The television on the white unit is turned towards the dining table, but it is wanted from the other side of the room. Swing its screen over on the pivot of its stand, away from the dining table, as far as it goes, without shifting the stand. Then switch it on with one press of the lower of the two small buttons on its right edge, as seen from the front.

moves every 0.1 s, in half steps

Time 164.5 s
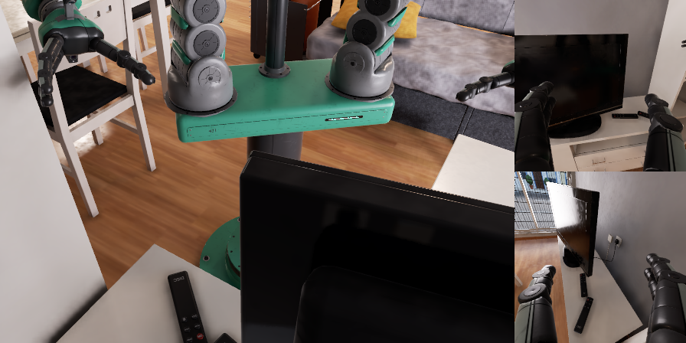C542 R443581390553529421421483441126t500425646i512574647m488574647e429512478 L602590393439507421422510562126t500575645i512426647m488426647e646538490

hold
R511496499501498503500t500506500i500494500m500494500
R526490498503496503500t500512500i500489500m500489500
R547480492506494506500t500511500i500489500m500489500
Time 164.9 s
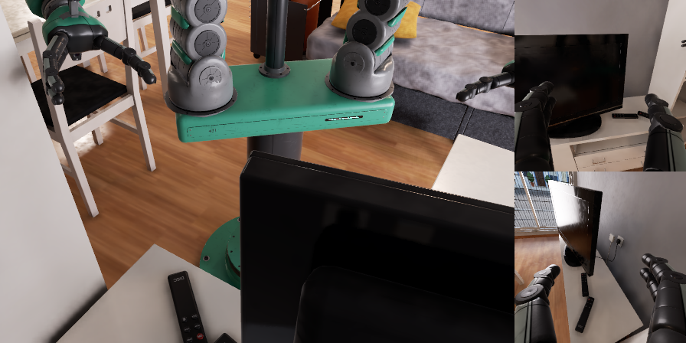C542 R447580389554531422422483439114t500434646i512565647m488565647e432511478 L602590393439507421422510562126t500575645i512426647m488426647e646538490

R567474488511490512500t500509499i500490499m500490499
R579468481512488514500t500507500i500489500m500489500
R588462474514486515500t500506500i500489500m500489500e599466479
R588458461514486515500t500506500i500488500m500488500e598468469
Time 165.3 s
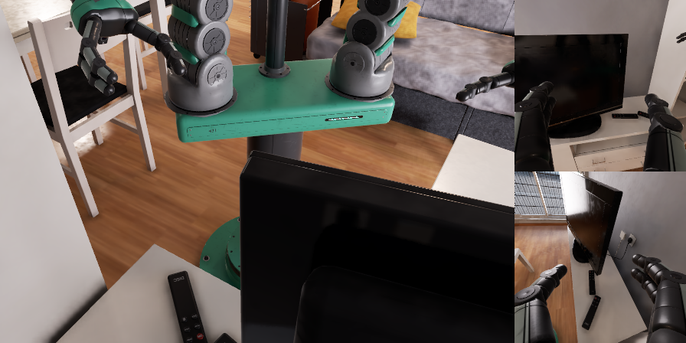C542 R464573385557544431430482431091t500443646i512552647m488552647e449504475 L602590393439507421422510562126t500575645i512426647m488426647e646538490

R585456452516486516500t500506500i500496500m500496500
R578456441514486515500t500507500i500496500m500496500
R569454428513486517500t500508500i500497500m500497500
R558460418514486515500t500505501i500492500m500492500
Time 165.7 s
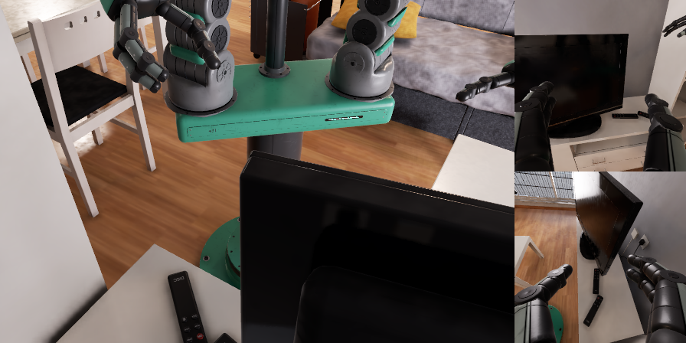C542 R479564372557559443441482421077t500452646i512546647m488546647e467499464 L602590393439507421422510562126t500575645i512426647m488426647e646538490

R548462410512486514500t500499500i500498500m500498500e540494408
R534466406512488514500t500502500e524500400
R524472405510488514500t500510499i500494500m500494500e505504399
R514476404511488512500t500502499i500501500m500501500
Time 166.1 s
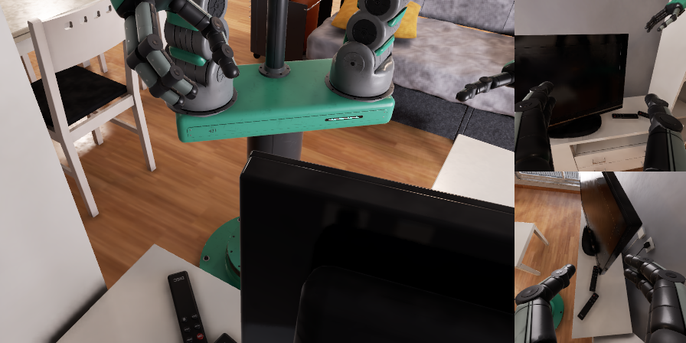C542 R487558353555571456451485414067t500457646i512541647m488541647e474498444 L602590393439507421422510562126t500575645i512426647m488426647e646538491

R509482413510490509500
R504484417508490509500
R504490423506492508500
R506492430506492506500i500501500m500501500
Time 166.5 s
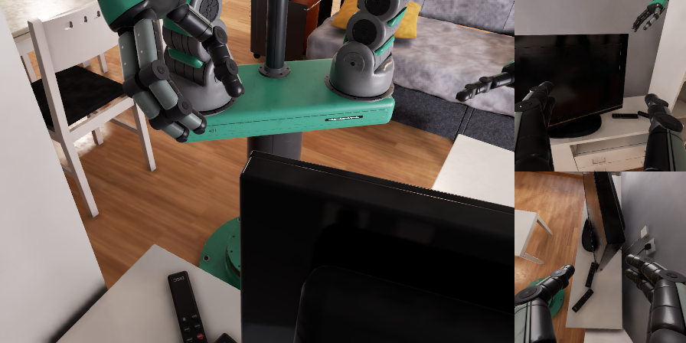C542 R490555337551579467459488410073t500454645i512544647m488544647e468501424 L602590393439507421422510562126t500575645i512426647m488426647e646538491

R507492439504494506500
R506496449505496504500
R507498465503496503500
hold
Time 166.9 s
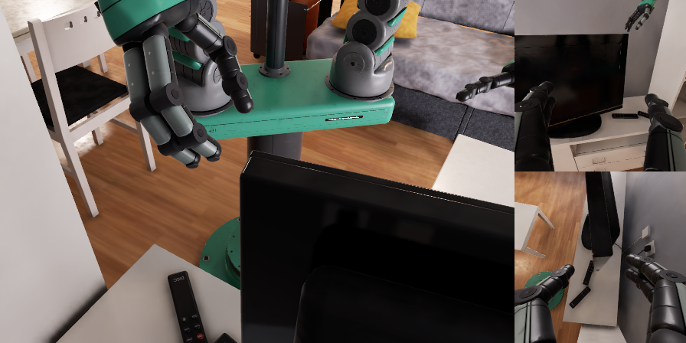C542 R493554329549583472463490407074t500454645i512544647m488544647e461506411 L602590393439507421422510562126t500575645i512426647m488426647e646538490

hold
R494498498
hold
R501504496t500505501i500496500m500496500
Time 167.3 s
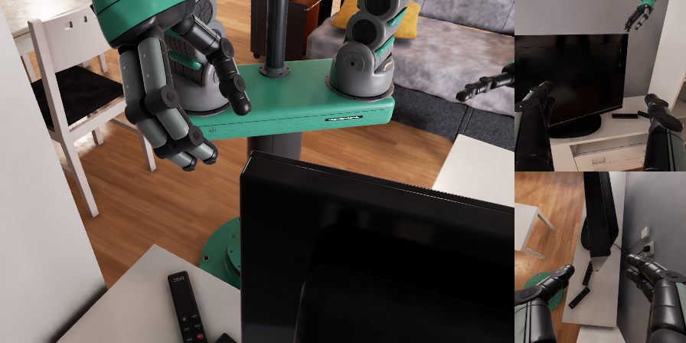C542 R492554328549582471463490408073t500454645i512544647m488544647e460506410 L602590393439507421422510562126t500575645i512426647m488426647e646538490

R509516492t500511501i500490500m500490500
R516528488t500512500i500488500m500488500
R523536486t500512500i500488500m500488500
R528540486t500512500i500488500m500488500
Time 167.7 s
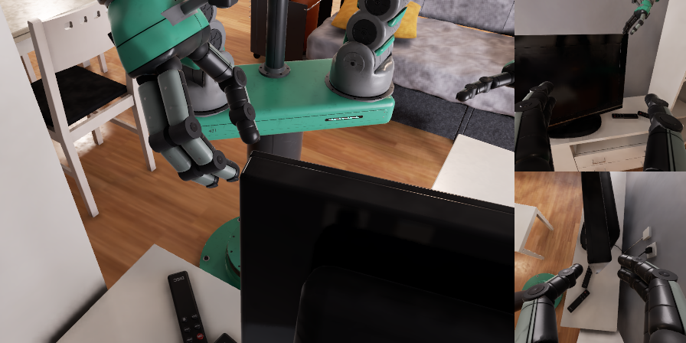C542 R496560326550582472463491408046t500468646i512531647m488531647e462508409 L602590393439507421422510562126t500575645i512426647m488426647e646538490

R530542484t500512500i500487500m500487500
R528538484t500513500i500487500m500487500
R527532488t500501499i500499499m500500499
R525528493t500504497i500499498m500498498
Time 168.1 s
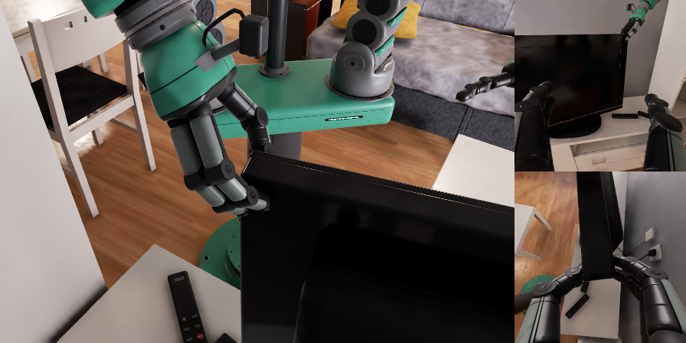C542 R501568323550582472463490408032t500475646i512524647m488524647e467512406 L602590393439507421422510562126t500575645i512426647m488426647e646538490

R521522494t500510495i500495497m500494497
R512514495t500508497i500495498m500494498
Ri500494498m500494498
R505506497t500507498i500493498m500493498
Rt500509498i500492498m500492498
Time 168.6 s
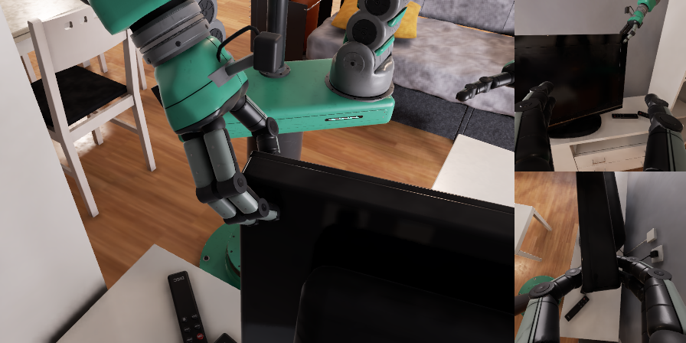C542 R503570322550582471463490408029t500477644i512524645m488524646e469513406 L602590393439507421422510562126t500575645i512426647m488426647e646538490

R506504502
R511504512500504500500
R519504525500510500500t500508498
R529504541500514500500e566488555
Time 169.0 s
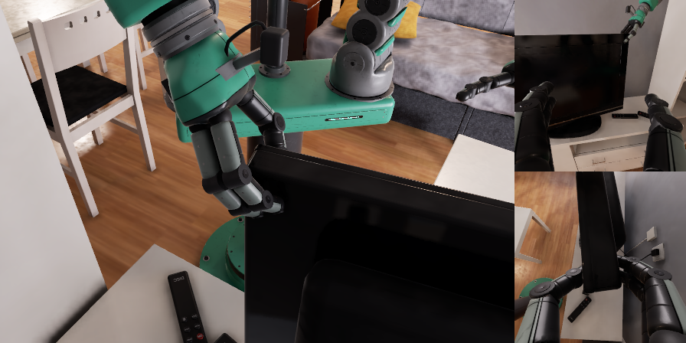C542 R505570326548582469459490409029t500478644i512524646m488524646e473511409 L602590393439507421422510562126t500575645i512426647m488426647e646538490

R537504554500518500500e584488571
R548504566502524501500e600490587
R558502575502526501500e607494597 L500500500
R564502575501528503500
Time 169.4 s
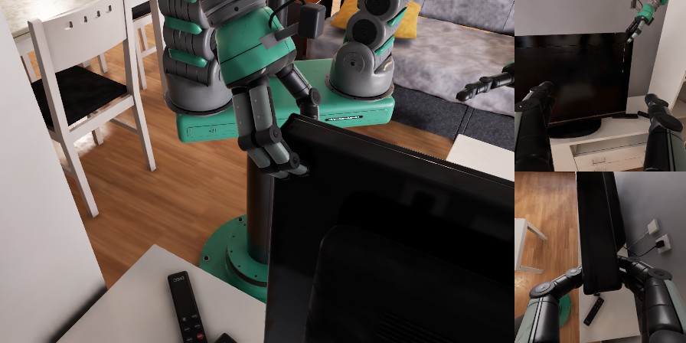C542 R514570340543581461444490418029t500478644i512524646m488524646e491509426 L602590393438507422422510562126t500575645i512426647m488426647e646538490

R569502575501528503500
R574502572502528501500
R577502569502530501500
R579502561502530501500
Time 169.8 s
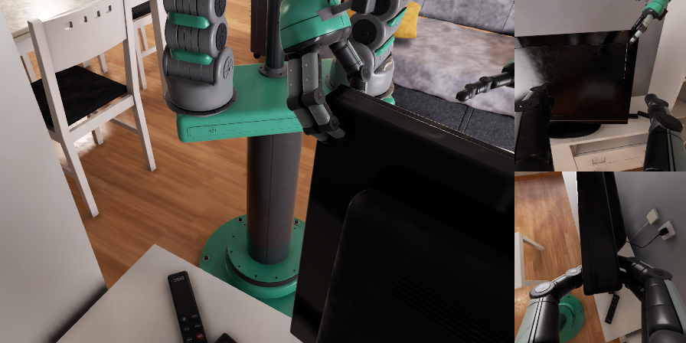C542 R528570354534582453428490431029t500478644i512524646m488525646e511512447 L602590393438507422422510562126t500575645i512426647m488426647e646538490

R580500557501528503500
R573502547500524500500e554520566
R564502537500520500500e535506553
R552502527500516500500e522498536
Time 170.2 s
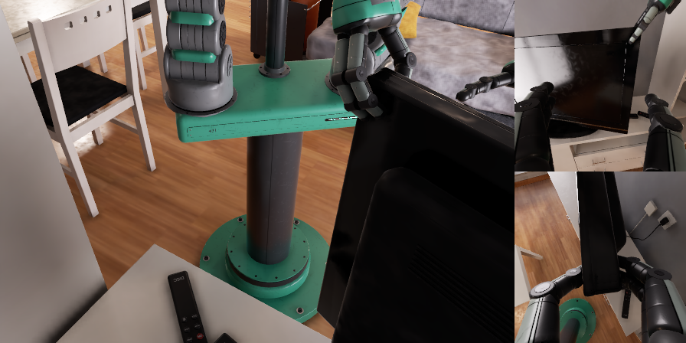C542 R540570362526582449419490443029t500478644i512524646m488524646e524516462 L602590393438507421422510562126t500575645i512426647m488426647e646538490

R542502520500514500500e517498526
R532502512500510500500e512498516
R525502508500506500500e510500509
R519502506500504500500e506500506
